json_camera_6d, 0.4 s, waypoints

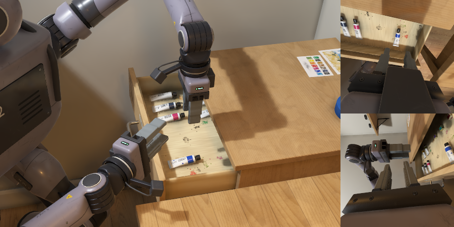R -24 39 1056, 56 -54 62, 11 80 60, 32. L 51 -4 1162, -2 76 65, 23 64 -74, 38. Camera 1552, 2 -76 -65
{"right": {"position": [-0.024, 0.039, 1.056], "rotation": [0.819, 0.269, -0.506, 0.106, 0.796, 0.595], "gripper": 0.032}, "left": {"position": [0.051, -0.004, 1.162], "rotation": [0.974, -0.134, 0.182, 0.225, 0.636, -0.738], "gripper": 0.038}}

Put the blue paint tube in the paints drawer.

{"done": true}
